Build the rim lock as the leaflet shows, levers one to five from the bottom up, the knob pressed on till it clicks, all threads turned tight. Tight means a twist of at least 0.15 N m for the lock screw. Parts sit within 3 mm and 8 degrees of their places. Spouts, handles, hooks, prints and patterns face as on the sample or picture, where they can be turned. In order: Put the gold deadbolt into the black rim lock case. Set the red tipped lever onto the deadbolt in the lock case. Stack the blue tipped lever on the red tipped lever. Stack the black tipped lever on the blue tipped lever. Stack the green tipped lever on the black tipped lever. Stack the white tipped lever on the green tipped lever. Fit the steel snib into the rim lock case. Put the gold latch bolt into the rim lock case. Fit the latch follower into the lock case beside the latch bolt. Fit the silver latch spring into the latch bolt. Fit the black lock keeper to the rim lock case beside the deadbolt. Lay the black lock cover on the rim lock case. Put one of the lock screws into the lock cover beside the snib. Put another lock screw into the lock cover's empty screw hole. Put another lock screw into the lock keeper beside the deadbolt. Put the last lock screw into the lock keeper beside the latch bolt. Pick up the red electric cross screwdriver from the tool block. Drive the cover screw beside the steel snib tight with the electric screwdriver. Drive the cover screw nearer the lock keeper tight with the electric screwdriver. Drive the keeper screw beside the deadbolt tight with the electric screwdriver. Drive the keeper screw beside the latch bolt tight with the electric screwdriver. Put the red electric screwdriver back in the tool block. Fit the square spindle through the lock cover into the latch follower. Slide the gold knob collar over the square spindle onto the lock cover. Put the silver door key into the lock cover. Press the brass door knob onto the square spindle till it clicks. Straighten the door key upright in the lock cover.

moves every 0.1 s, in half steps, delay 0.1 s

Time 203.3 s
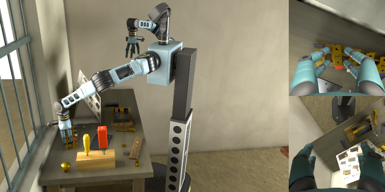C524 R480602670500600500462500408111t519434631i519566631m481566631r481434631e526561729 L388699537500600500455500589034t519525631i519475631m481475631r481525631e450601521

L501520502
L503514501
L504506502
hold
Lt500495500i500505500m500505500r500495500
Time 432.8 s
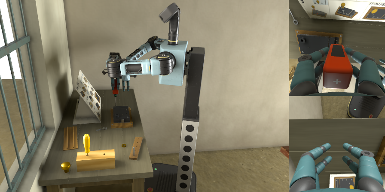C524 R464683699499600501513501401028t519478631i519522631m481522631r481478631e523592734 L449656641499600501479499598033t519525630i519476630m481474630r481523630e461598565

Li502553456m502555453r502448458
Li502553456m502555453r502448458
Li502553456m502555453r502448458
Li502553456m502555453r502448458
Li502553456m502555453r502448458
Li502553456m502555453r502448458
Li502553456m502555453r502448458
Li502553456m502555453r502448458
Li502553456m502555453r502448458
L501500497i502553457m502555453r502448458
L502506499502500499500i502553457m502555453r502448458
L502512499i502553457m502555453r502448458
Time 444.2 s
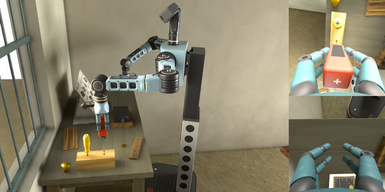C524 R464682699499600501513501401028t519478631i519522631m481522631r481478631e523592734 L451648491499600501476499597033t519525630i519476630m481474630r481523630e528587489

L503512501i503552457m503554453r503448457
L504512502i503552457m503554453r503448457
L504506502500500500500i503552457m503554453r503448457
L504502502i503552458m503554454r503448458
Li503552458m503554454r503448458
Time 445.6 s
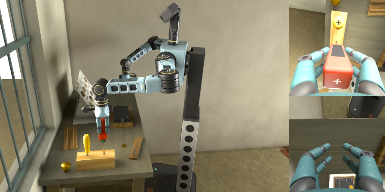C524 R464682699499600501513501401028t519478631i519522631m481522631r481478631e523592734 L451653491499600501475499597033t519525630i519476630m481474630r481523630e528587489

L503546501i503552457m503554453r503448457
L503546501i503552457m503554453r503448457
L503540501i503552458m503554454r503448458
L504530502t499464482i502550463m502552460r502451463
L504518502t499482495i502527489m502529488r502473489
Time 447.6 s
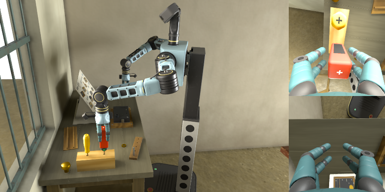C524 R464682699499600501513501401028t519478631i519522631m481522631r481478631e523592734 L451657491499600501475499597054t519535631i519465631m481464630r481535631e528588489

L513408549499512496500
L521430584501522494500e497504499
L528456613502530492500
L531472625501534490500
L532490630501534490500
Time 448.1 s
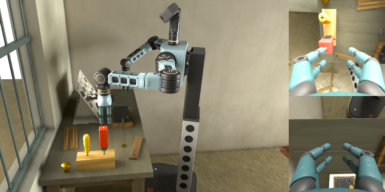C524 R464682699499600501513501401028t519478631i519522631m481522631r481478631e523592734 L455641507502600501489499599054t519535631i519465631m481464630r481535631e528587489

L532506630501536490500
L530536619501536490500
L527566604501538490500
L522594586499536491500
L518612567499536491500
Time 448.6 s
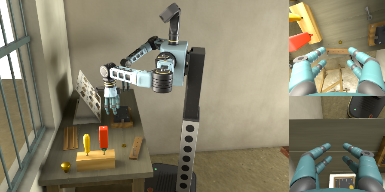C524 R464682699499600501513501401028t519478631i519522631m481522631r481478631e523592734 L460648533509600498517501599054t519535631i519465631m481464630r481535631e516588490

L515618557499534491500
L515620552500534493500
L514608548499530496500
L513594539499526496500
L511570528501518497500
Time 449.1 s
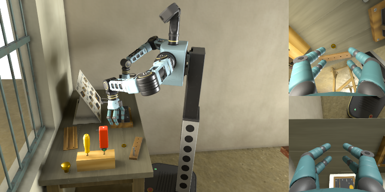C524 R464682699499600501513501401028t519478631i519522631m481522631r481478631e523592734 L463673545514599493541500591054t519535631i519465631m481464630r481535631e502595494

L508546519499512498500
L505524511500508500500e480506510
L503510505
hold
hold
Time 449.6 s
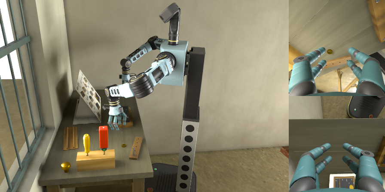C524 R464682699499600501513501401028t519478631i519522631m481522631r481478631e523592734 L464682548515598492548500588054t519535631i519465631m481464630r481535631e498597496

hold
hold
hold
L502500499
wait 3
B500500502
B500503512
B499507528
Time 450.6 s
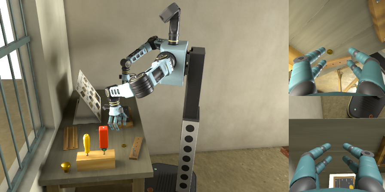C524 R463683698499600501514501401028t519478631i519522631m481522631r481478631e521592733 L465682547515599492547500588054t519535631i519465631m481464630r481535631e499597495

L499500496 B498511544
B498513556
B498515564
B498516567
B498515564
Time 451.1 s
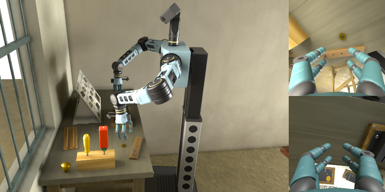C524 R447682668499600501535501406028t519478631i519522631m481522631r481478631e497592715 L480682520517599496527500596054t519535631i519465631m481464630r481535631e524597478

B498513556
B498510543
B499506527
B500502511
hold
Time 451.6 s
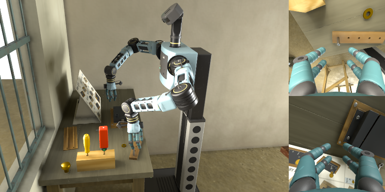C524 R440682647499600501547502412028t519478631i519522631m481522631r481478631e483592701 L493682506517599498514500599054t519535631i519465631m481464630r481535631e543597470

hold
hold
hold
R505498497t500502500i500499500m500499500
R508498490498498501500t500506500i500495500m500495500r500504500
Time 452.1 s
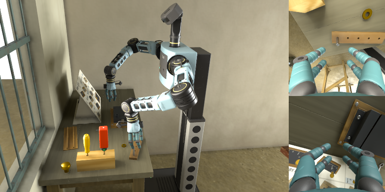C524 R440682648499600501547501412027t519478631i519522631m481522631r481478631e483592701 L493682506517599498514500599054t519535631i519465631m481464630r481535631e543597470

R512500482497496502500
R525502465496490505500t500506500i500495500m500495500r500504500
R538502444494486506500t500506500i500495500m500495500r500504500
R553502420491480508500t500506500i500495500m500495500r500504500
R564502404488476510500t500506500i500495500m500495500r500504500
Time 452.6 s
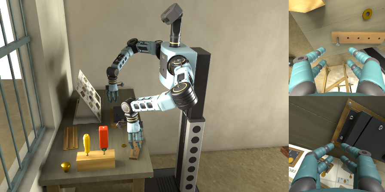C524 R446683638495600497554500416010t519488631i519515631m481515631r481484631e481593700 L493682506517599498514500599054t519535631i519465631m481464630r481535631e543597470

R569502393486474511500t500506500i500495500m500495500r500504500e476508470
R572504391484472513500t500506500i500495500m500495500r500504500e471512459
R573504388484472513500i500495500m500495500r500504500e466516448
R573504388484472513500i500495500m500495500r500504500
R573502388486472511500i500495500m500495500r500504500
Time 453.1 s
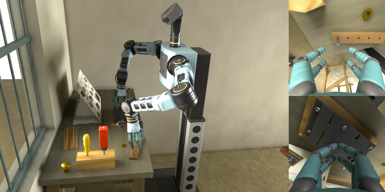C524 R461684613487598485571498429000t519495632i519509631m481508631r481490631e475596690 L493682506517599498514500599054t519535631i519465631m481464630r481535631e543597470

R573502388486472511500r500504500
R571504389484472513500r500504500
R571504389484472513500t500502499r500501500
R571504389484472513500t500505498i500493497m500494498r500504498
R570504388483472511500e487534406
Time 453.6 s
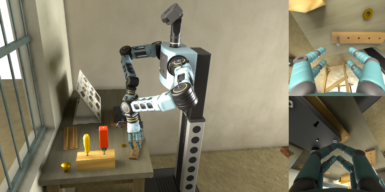C524 R477685588483594472584499446000t519494632i519507632m481505631r481492631e469604672 L493682506517599498514500599054t519535631i519465631m481464630r481535631e543597470

R563508385483472511500
R552510382482470509500
R541514380482470509500
R533516378483472506500t500504498i500494497m500496498
R526518378483472506500
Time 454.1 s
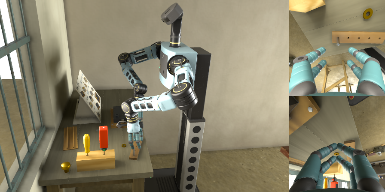C524 R488687560485589457594500466000t519495632i519507632m481505631r481492631e469612650 L493682506517599498514500599054t519535631i519465631m481464630r481535631e542596470

R522516380482472505500
R518516393482476505500
R514512412486480504500t500503498
R508508440491486504500
R505506463492490503500i500495497
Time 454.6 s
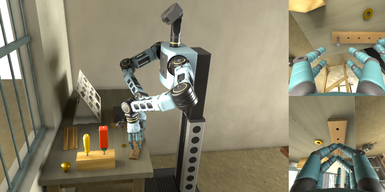C524 R493690537491583445599500484000t519494631i519507631m481505631r481492631e474616634 L493682506517599498514500599054t519535631i519465631m481464630r481535631e542596470

R502504484
R501500494
R500498500t500503499i500495498
hold
Rt500502499
hold
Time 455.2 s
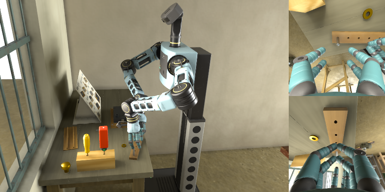C524 R493691534492582443599500486000t519494631i519507631m481505631r481492631e475617633 L493682506517599498514500599054t519535631i519465631m481464630r481535631e542596470

hold
R501500504i500496498
hold
hold
R502498503m500497498
Rr500503498
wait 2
R502506503 L502500503500496500500t500488500i500512500m500512500r500488500
R502512503 L501500504500488500500
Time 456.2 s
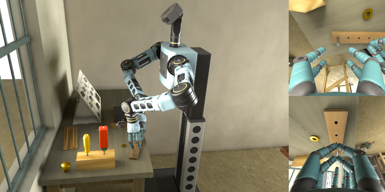C524 R493691535492582443599500486000t519494631i519507631m481505631r481492630e475617633 L493682506517599498514500599053t519535631i519465631m481465631r481535631e542596470

R501524502 L500502507500476500500t500488500i500512500m500512500r500488500
R501530502 L500504507500464500500t500499500i500504500m500505500r500496500
R502532503t500502499 L499508510500452500500t500496499i500506499m500506499r500494499
R502528503 L500510512500442500500t500496500i500504500m500503500r500496500
R502522503 L499512513500434500500i500504500m500504500r500496500
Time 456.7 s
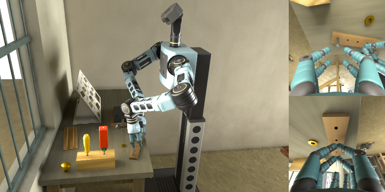C524 R493697535492582443599500486000t519494631i519507631m481505631r481492630e477621633 L492683507517598502489500599027t519522630i519479630m481478630r481521631e542597470

R501516502 L500512514500432500500t500501500i500500501m500500501r500499500
Rt500504498i500493497m500493497r500507497 L500510512500440500500t500496499i500508498m500508498r500492498
R499514503t500509496i500486494m500486493r500514494 L498508508500452500500t500499500i500501500m500502500r500499500
Rt500513494i500481491m500482490r500518491 L499506506500466500500t500496499i500506498m500506498r500495498
L499504506500476500500t500502501i500498501m500498501r500502501
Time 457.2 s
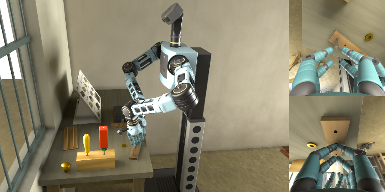C524 R493698535492582443599500486000t518495630i519505629m481504630r481493630e477621633 L492686510515598510446500584018t519518630i519484630m481483630r481516630e543597470

Lt500497500i500506499m500505499r500494499
Rt501513494 Lt500492498i500512496m500512496r500488496
Lt500501501i500497501m500498501r500503501
Ri500482491 Lm500494502
Rt500514494i500481491m500482490r500518491
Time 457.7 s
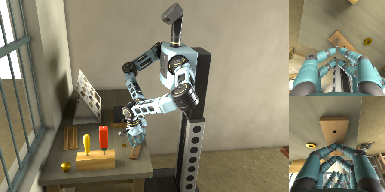C524 R493698535492582443599500486000t518495630i519505629m481504630r481493630e477621633 L492686510514598511440500580010t519515630i519488629m481488629r481512629e543598470

hold
hold
R498512504 L501500502
L501508502
L501516502
L500522500
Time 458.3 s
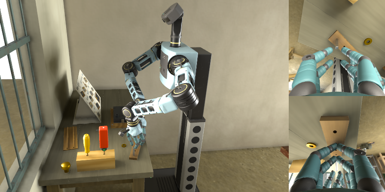C524 R493698535492582443599500486000t518495631i519505630m481504630r481493630e477621633 L492687510514598511440500580020t519518631i519482631m481483631r481518631e543598470

L501522502t500494499i500505500m500504500r500496500
L501516502
Lt500495500i500505500m500504500r500496500
Lt500496500i500505500m500504500r500496500
Lt500496500i500505500m500504500r500496500
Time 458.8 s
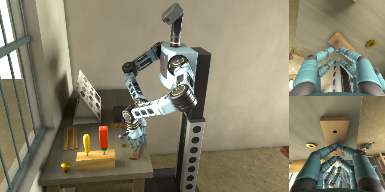C524 R493698535492582443599500486000t518495631i519505630m481504630r481493630e477621633 L492691510514598511440500580009t519512631i519487631m481486631r481514631e542599470

Lt500495500i500505500m500504500r500496500
Lt500501500i500500499m500504500r500496500
Li500500499m500504500r500496500
Lm500504500r500496500
Lm500504500r500496500
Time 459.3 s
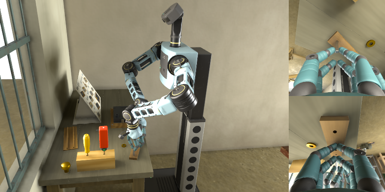C524 R493698535492582443599500486000t518495631i519505630m481504630r481493630e477621633 L492691510514598511440500580007t519512631i519489631m481492631r481508631e542599470

Lt500495498i500507497m500505497r500495497
Lt500490496i500514494m500512493r500488493
Lt500486494i500519491m500518490r500482490
Lm500517491r500483491
hold
hold
Lt500489495
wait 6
L500494500
L500490500
L501484502
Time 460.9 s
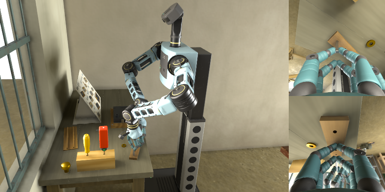C524 R493698535492582443599500486000t518495631i519505630m481504630r481493630e477621633 L492690510514598511440500580003t519510630i519491630m481495630r481505630e542599470

L501482502
L501482502
L498484501
hold
hold
